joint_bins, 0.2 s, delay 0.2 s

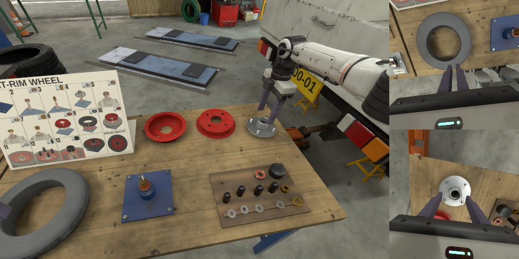R joints 86 32 -95 38 -86 83 -86, 620 -382 903, 0 0 -100, -100 -3 0, 72. L joints 110 84 -103 127 96 -95 43, 331 359 998, 0 0 -100, 0 -100 0, 12. Torso joints 393. Base. Camera 149 -13 1363, 68 -11 -72, -16 -99 0

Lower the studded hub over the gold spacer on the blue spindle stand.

121 125 128 123 128 121 126 143 128 128 128 128 128 128 128 24 128 128 128 128
